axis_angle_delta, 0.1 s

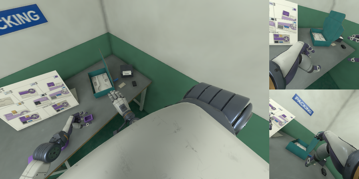R 412 -100 961, 79 0 -62, 62 0 79, 96, tips 15 -12 123, 21 106 124, 4 106 125, -13 107 122, -28 104 102. L 428 92 925, -2 -77 -63, -100 7 -5, 38, tips 15 -10 124, 15 -83 126, 6 -44 74, -10 -40 66, -21 -39 60. Base. Camera 107 -42 1518, 45 -33 -83, -60 -80 0

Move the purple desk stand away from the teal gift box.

right position: 0.0 0.0 0.0; rotation: 0.58 0.05 0.81 0.1; index: 0.0 0.0 0.0; middle: 0.0 0.0 0.0; ring: 0.0 0.0 0.0
left position: 3.1 2.2 -3.7; rotation: 0.88 0.07 -0.47 8.2; gripper: 3.5; thumb: 0.0 -0.3 0.0; index: 0.0 0.4 0.0; middle: 0.0 0.0 -0.1; ring: 0.0 0.0 0.0; little: 0.0 0.0 0.0
base: 0.0 0.0 0.0
